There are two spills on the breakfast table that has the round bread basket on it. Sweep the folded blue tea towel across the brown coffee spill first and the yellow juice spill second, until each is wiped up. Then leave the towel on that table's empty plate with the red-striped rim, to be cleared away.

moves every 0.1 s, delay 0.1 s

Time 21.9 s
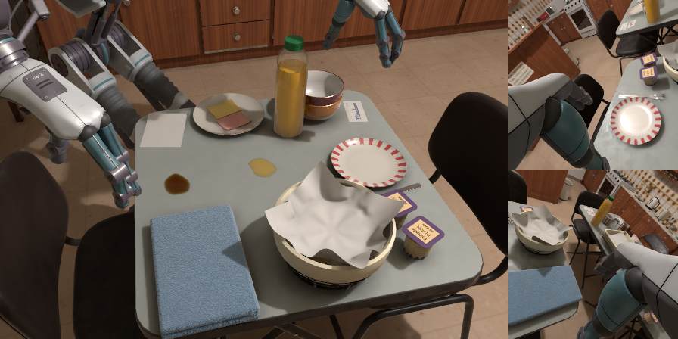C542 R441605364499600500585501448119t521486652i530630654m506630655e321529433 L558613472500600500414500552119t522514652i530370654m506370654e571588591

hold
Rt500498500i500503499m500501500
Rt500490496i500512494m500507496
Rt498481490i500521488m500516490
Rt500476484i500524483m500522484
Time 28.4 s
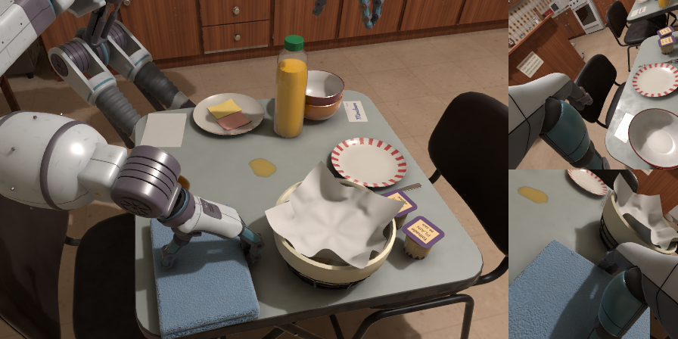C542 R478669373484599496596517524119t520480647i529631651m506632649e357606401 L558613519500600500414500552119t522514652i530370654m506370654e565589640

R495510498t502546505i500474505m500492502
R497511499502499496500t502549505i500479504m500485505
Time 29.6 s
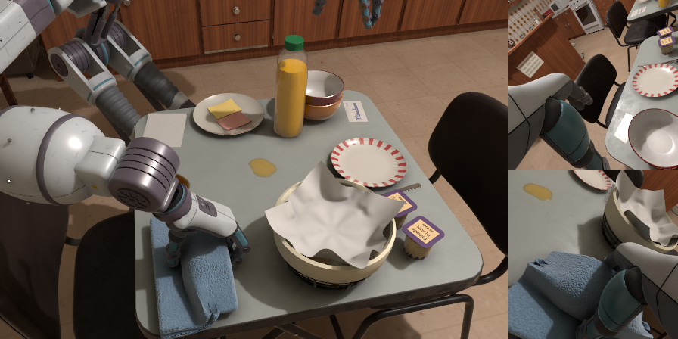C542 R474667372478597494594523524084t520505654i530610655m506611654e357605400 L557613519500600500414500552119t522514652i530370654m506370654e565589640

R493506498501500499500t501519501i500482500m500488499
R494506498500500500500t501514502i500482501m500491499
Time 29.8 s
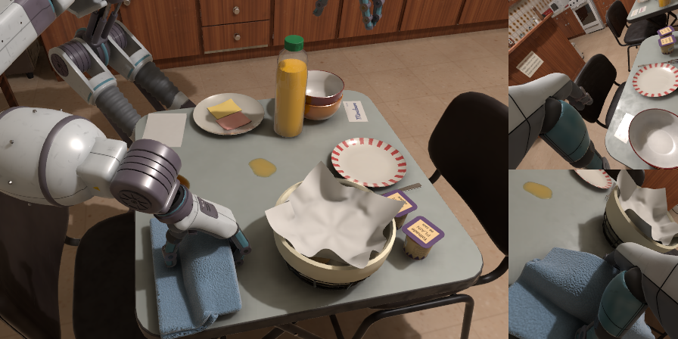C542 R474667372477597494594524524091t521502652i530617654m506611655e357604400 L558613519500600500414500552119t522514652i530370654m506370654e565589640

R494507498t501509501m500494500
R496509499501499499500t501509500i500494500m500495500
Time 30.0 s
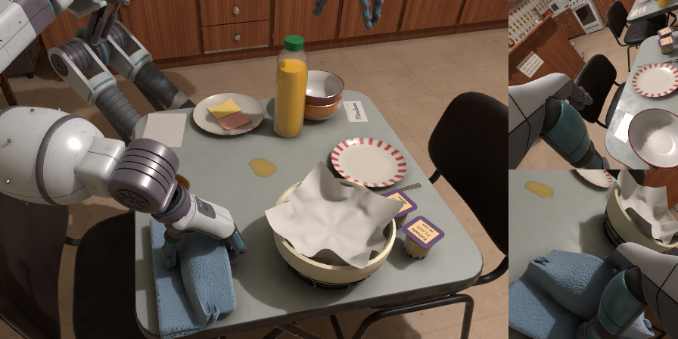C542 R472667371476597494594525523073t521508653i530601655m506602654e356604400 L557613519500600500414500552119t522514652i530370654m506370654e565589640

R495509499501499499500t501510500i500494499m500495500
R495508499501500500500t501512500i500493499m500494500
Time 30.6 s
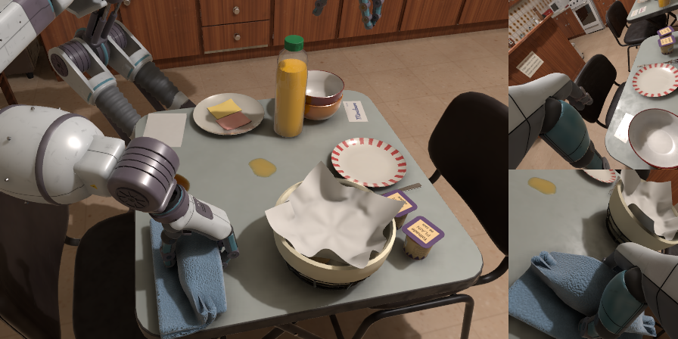C542 R470667371472596493593529523054t521517653i530591654m506592653e356604400 L558613519500600500414500552119t522514652i530370654m506370654e565589640

Rt502518498i500492499m500493499
Rt502519498i500492499m500494500
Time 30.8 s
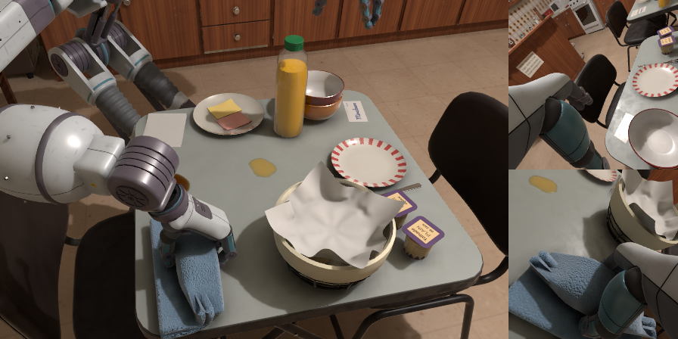C542 R470666371472596492593529523048t521519653i530586653m506588653e356604400 L557613519500600500414500552119t522514652i530370654m506370654e565589640

Rt502521497i500492499m500495499
Rt502522497i500491499m500496500
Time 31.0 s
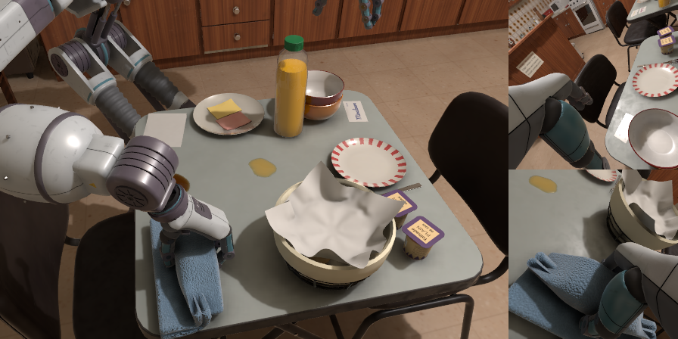C542 R469666370471596492593530523044t521519653i530585653m506584653e356603400 L557613519500600500414500552119t522514652i530370654m506370654e565589640

Rt502524496i500490498m500497499
R500508502t502525496i500489498m500497500
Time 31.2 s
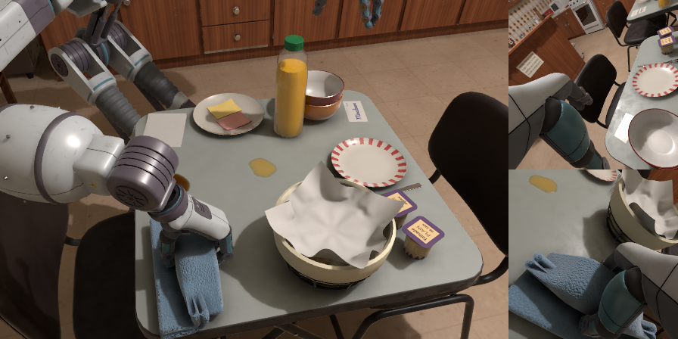C542 R469666370471595492593530523042t521520653i530584653m506581653e356603400 L557613519500600500414500552119t522514652i530370654m506370654e565589640

R498505507502501497500t502526496i500488498
R495503513502502497500t503527496m500498500
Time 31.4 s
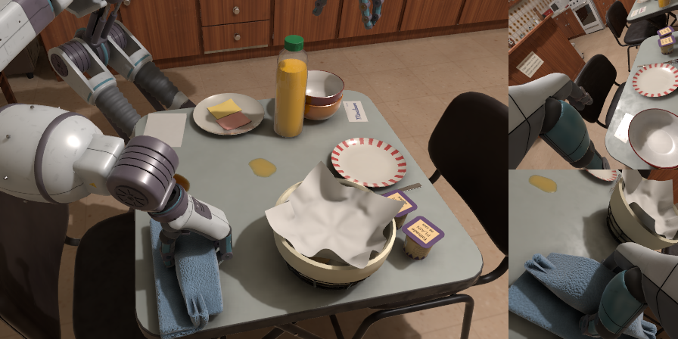C542 R469666371471595492593530523041t521520653i530583653m506579652e356603400 L557613519500600500414500552119t522514652i530370654m506370654e565589640

R493503519502504497500t505527495i499487497
R491503524501505497500t509527495i499485496m500498499
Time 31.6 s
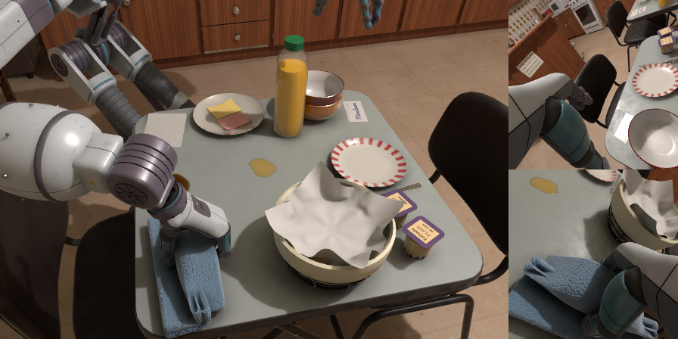C542 R469666372471595493593530522039t516522652i531584654m506578652e354602401 L558613519500600500414500552119t522514652i530370654m506370654e565589640

R490503529501506497500
R488503532501508498500t511527495
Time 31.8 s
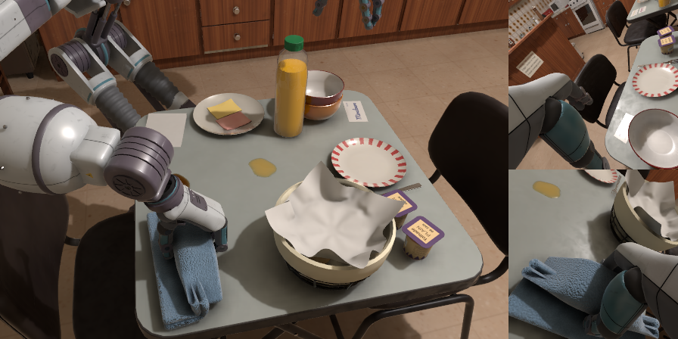C542 R467666377471596494594530519036t515523652i530583653m506577652e351599401 L558613519500600500414500552119t522514652i530370654m506370654e565589640

R488503534502509498500t511528495i499485497
R488503535501509497500
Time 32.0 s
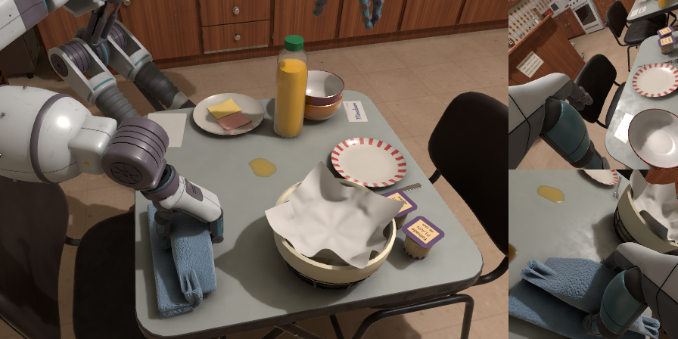C542 R465666383471596496594530515035t516524652i531583653m506577652e348594402 L558613519500600500414500552119t522514652i530370654m506370654e565589640

R488503535501509497500t511529494i499483496m500498499
R488504535501509498500
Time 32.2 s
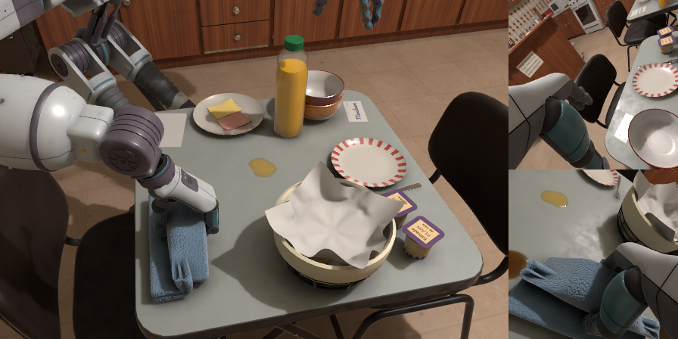C542 R462666389471596497595529510035t516524652i531584653m506577652e344588403 L558613519500600500414500552119t522514652i530370654m506370654e565589640

R489504534502510498500t512531493i498481495
R489504535502511498500
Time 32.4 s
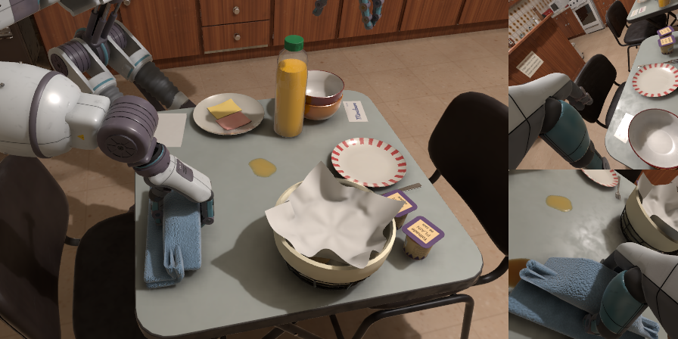C542 R460666396471596499596529505035t517525652i531583653m506577651e341583405 L558613519500600500414500552119t522514652i530370654m506370654e565589640

R490503535501512498500t513532493i499481495m500497499
R491503535501512498500
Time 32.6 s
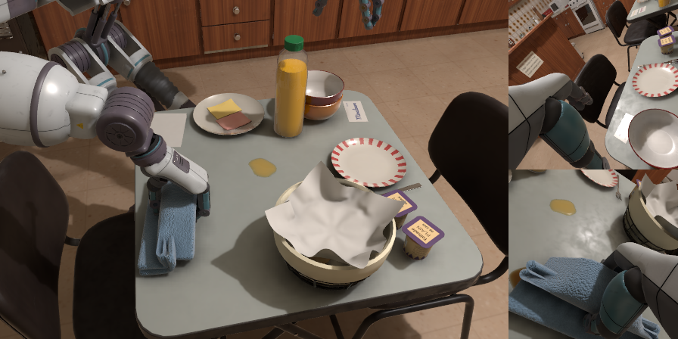C542 R458666402471596501596529498035t517525652i530583653m506577651e339578406 L558613519500600500414500552119t522514652i530370654m506370654e565589640

R493503532501512498500t512534492i500480494m500497499
R494504529501512498500
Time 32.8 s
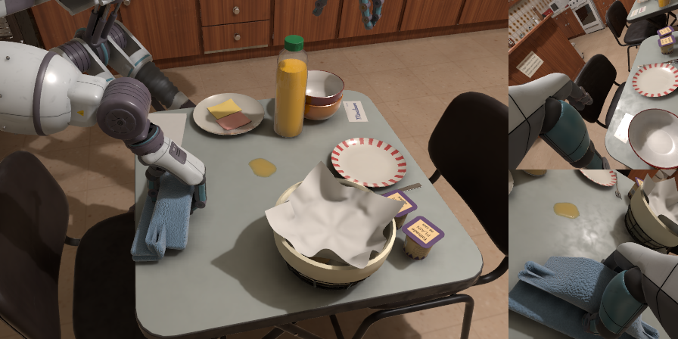C542 R456666409471596503595529491034t519525652i530583653m506576651e338574407 L558613519500600500414500552119t522514652i530370654m506370654e565589640

R497504525501512498500t511535491i499479494m500496499
R499504520501512498500t511536491
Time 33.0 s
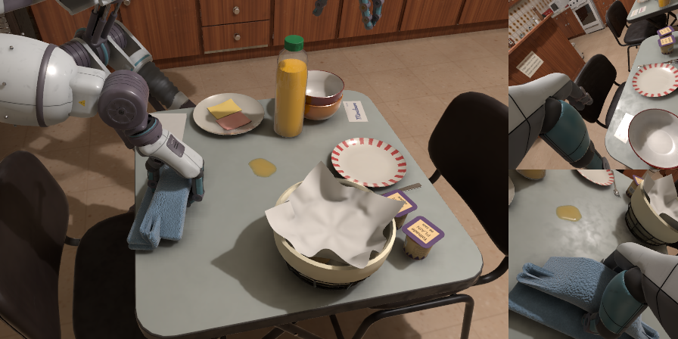C542 R455666414471596506594529484034t519525652i530582652m506576651e337571407 L558613519500600500414500552119t522514652i530370654m506370654e565589640

R503504514501512498500t512537490
R507504508500513498500t512538489i499478494m500495498
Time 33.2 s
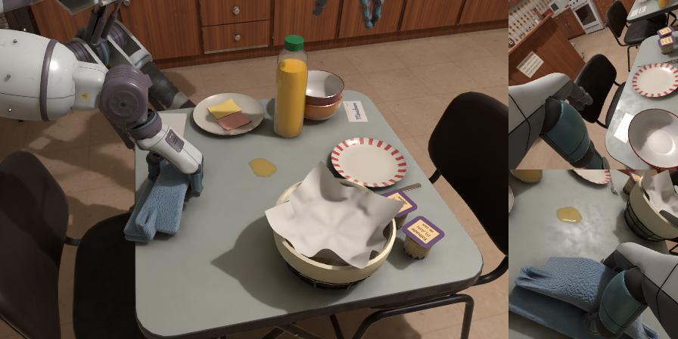C542 R455666418472596508593529477033t519525652i530582652m506576651e337571407 L558613519500600500414500552119t522514652i530370654m506370654e565589640

R512504500500513498500
R517504493500512498500t511540489i499477494
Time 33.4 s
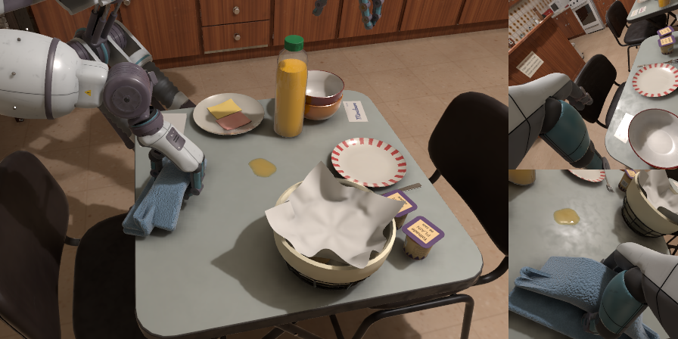C542 R456666420472595511591530470033t520525652i530582652m506576651e338573407 L558613519500600500414500552119t522514652i530370654m506370654e565589640

R521503486500512498500
R524503481499512498500t509542488i499476493
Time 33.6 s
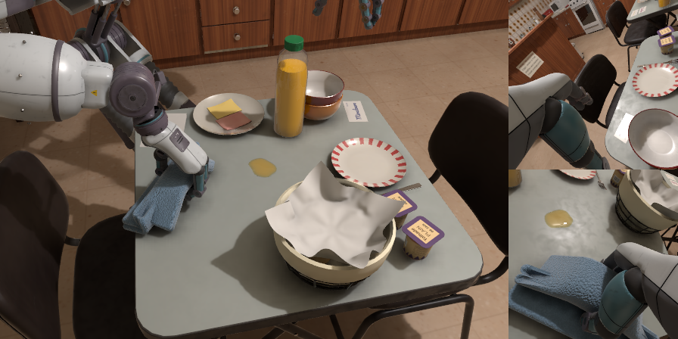C542 R458666419473595513588530463033t522525652i530582652m506575651e339578406 L557613519500600500414500552119t522514652i530370654m506370654e565589640

R525502480499512497500
R525502482500511497500t507544487i499474492
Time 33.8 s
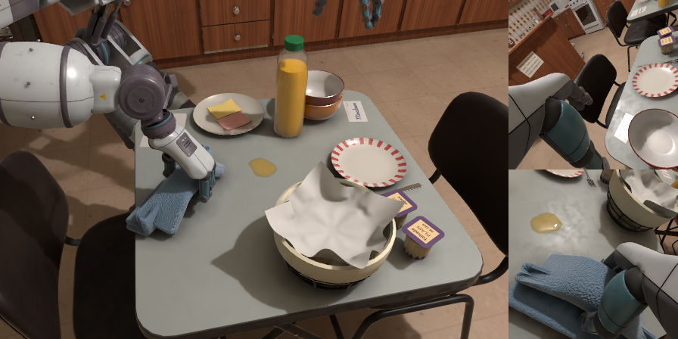C542 R463666416474595516584531456033t523524652i530583652m506574651e342585404 L558613519500600500414500552119t522514652i530370654m506370654e565589640

R524502486500511498500
R523502491500511498500t507545486i499474492m500496499e517527496
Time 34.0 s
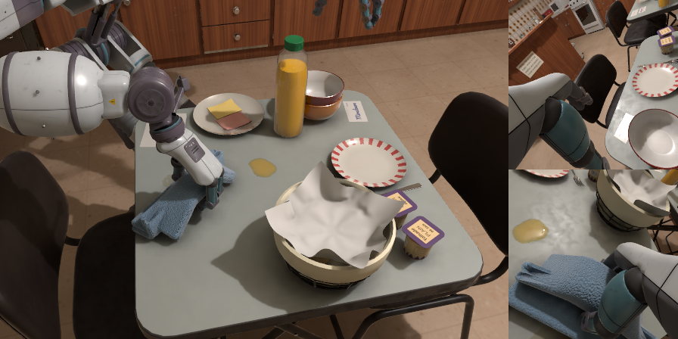C542 R468666412475595518581530449033t523524652i530582652m506574651e346592403 L558613519500600500414500552119t522514652i530370654m506370654e565589640

R518502497499509498500t507546485i499473492m500495498e514518497
R513501501499506497500
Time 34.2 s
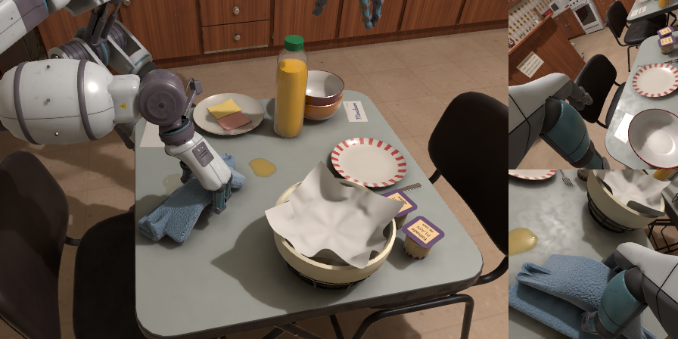C542 R472666410476595520576531443033t523524652i530582652m506574651e350599402 L558613519500600500414500552119t522514652i530370654m506370654e565589640

R507501502499503498500t508547484
hold
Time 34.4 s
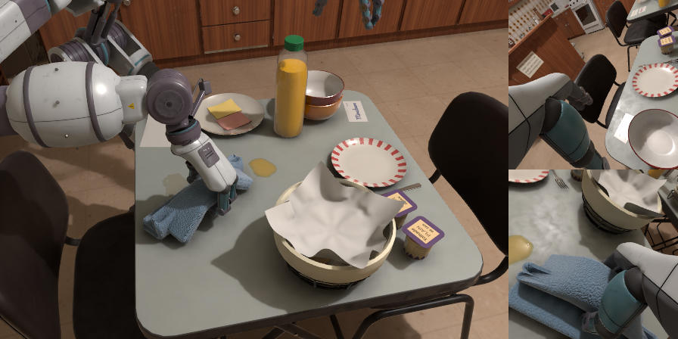C542 R475666410477595521574530440033t522525652i529582652m506574651e352602402 L558613519500600500414500552119t522514652i530370654m506370654e565589640

hold
hold
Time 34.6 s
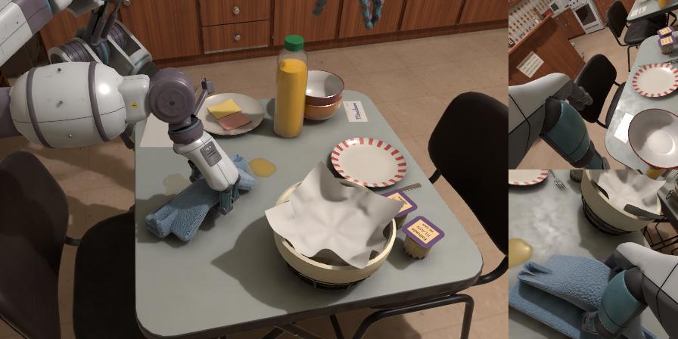C542 R475666410478595520573530439033t522525652i529582652m506574651e353603401 L558613519500600500414500552119t522514652i530370654m506370654e565589640

R504502505499503499500
R507502511499506499500
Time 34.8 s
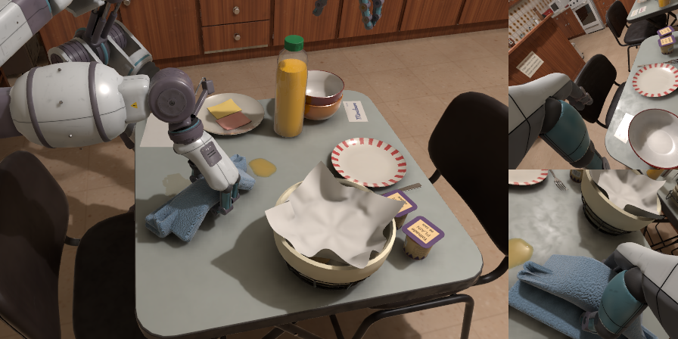C542 R475666410478595520574530439033t522525652i529582652m506574651e353603401 L558613519500600500414500552119t522514652i530370654m506370654e565589640

R510503520499507499500
R511503526499507499500
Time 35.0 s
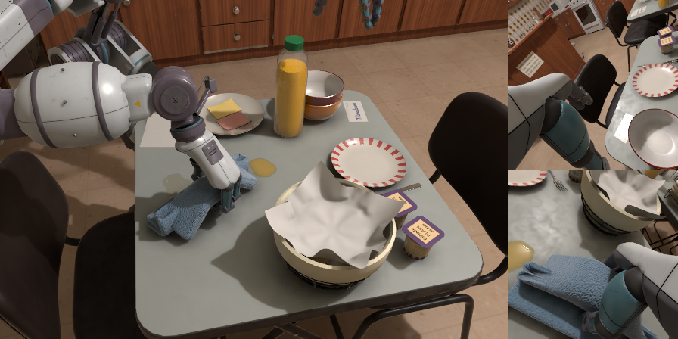C542 R477666412478595521571530437033t522525652i529583652m506575651e355605401 L557613519500600500414500552119t522514652i530370654m506370654e565589640

R511503531499508499500
R512503532499508499500
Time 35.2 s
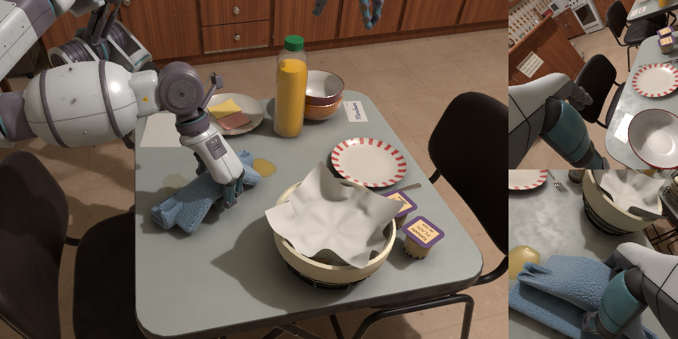C542 R479666417479595521569530434033t522525652i529583652m506575651e358609401 L557613519500600500414500552119t522514652i530370654m506370654e565589640

R513503532499508499500
R514503531500508499500t508546485
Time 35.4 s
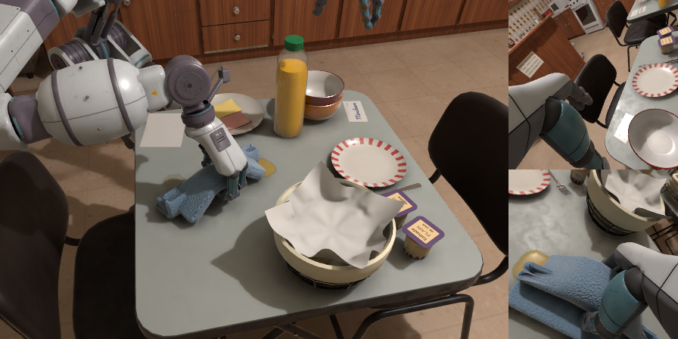C542 R481666423480595522565530430033t522525652i529583652m506575651e362614401 L557613519500600500414500552119t522514652i530370654m506370654e565589640

R514502529499509499500
R514502525499509499500e526522501
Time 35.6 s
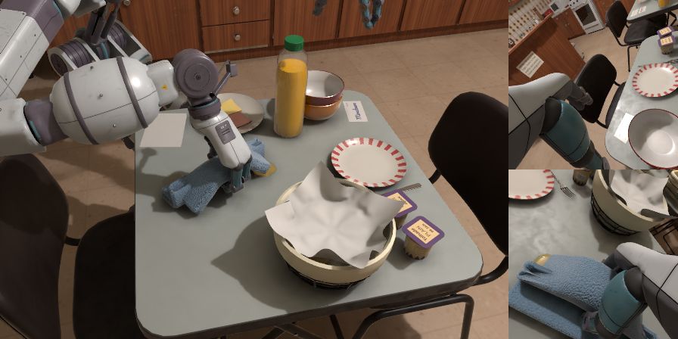C542 R483666429481595524561530427033t522525652i529583652m506575651e367619401 L558613519500600500414500552119t522514652i530370654m506370654e565589640

R514502518499509499500
R513502509499510499500
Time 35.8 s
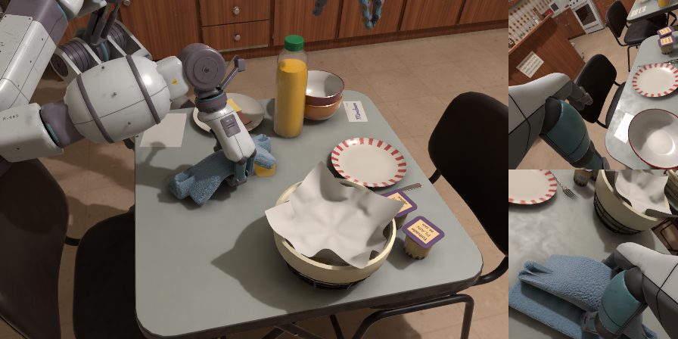C542 R486666434483595525557530424033t522525652i529583652m506575651e372624402 L558613519500600500414500552119t522514652i530370654m506370654e565589640

R512502500499511499500
R512502494499512499500
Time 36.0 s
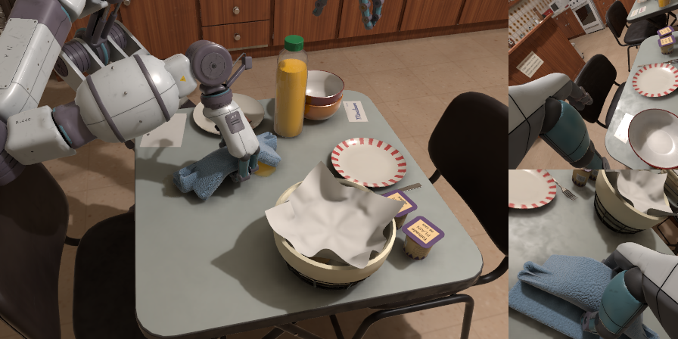C542 R488666436484595526552530420033t522525652i529583652m506575651e377627402 L558613519500600500414500552119t522514652i530370654m506370654e565589640

R511502488499511499500
R511502485499511499500
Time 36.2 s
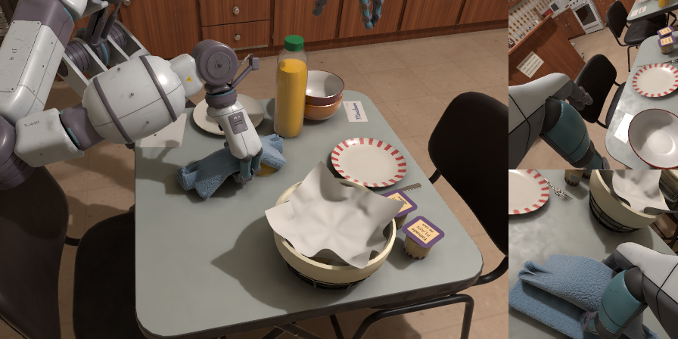C542 R491666435486595527546531417033t522525652i529583652m506575651e380629402 L558613519500600500414500552119t522514652i530370654m506370654e565589640

R510501481499511499500
R509501479499511499500t506546485
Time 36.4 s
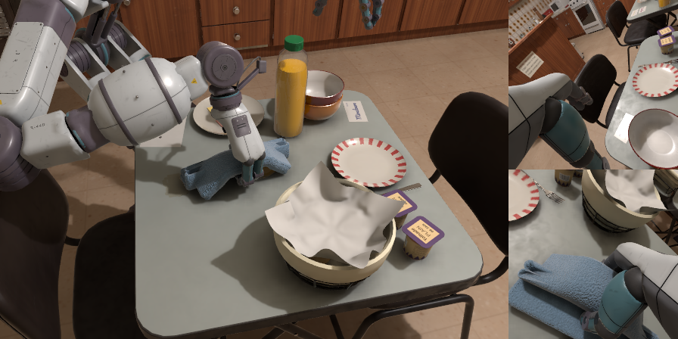C542 R493666432488595529540531414033t522525652i529583652m506575651e382630403 L558613519500600500414500552119t522514652i530370654m506370654e565589640

R508501477498511499500
R508501475498511499500
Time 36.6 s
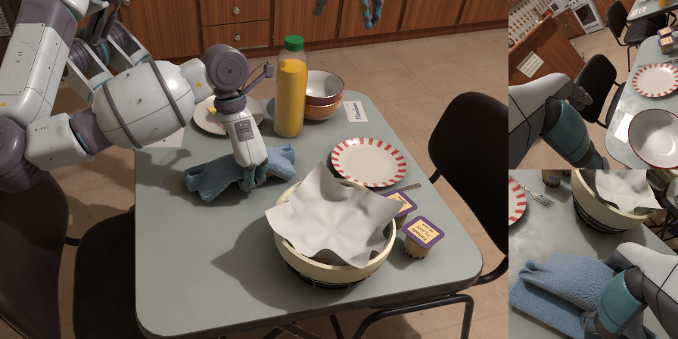C542 R495666429490595530533531411033t523525652i529583652m506575651e384631403 L558613519500600500414500552119t522514652i530370654m506370654e565589640

R508501475499510499500
R508501475499510499500
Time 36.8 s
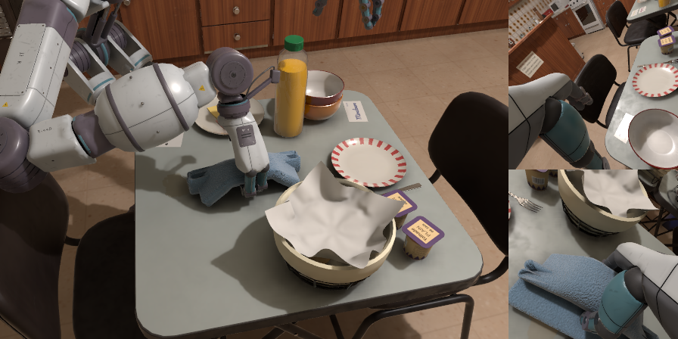C542 R496666424492595530527531409033t522525652i529583652m506575651e385631403 L558613519500600500414500552119t522514652i530370654m506370654e565589640

R507501478498508499500
R505500484498506499500
